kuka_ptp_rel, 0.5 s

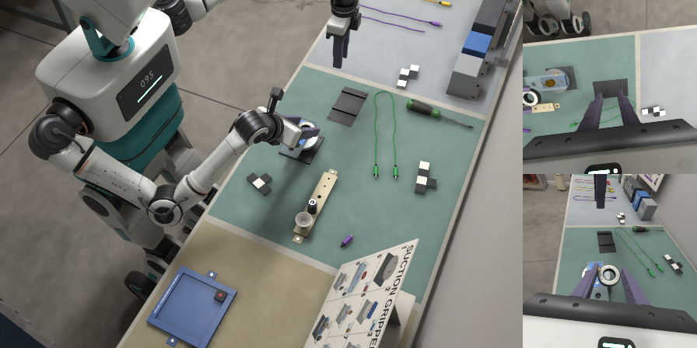R joints 51 -7 -39 89 -129 84 -18, 488 185 144, 16 73 -67, 98 -21 1, 53. L joints 104 63 -86 85 -85 106 -152, 476 419 186, 0 0 -100, -10 100 0, 35. Torso joints 355. Base. Camera 906 -639 1243, -33 47 -82, 86 50 -6

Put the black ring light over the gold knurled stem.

R: PTP_REL {A1 -0.53, A2 0.07, A3 -0.57, A4 0.84, A5 -0.01, A6 -0.07, A7 0.02}
R: GRIP(47.4)
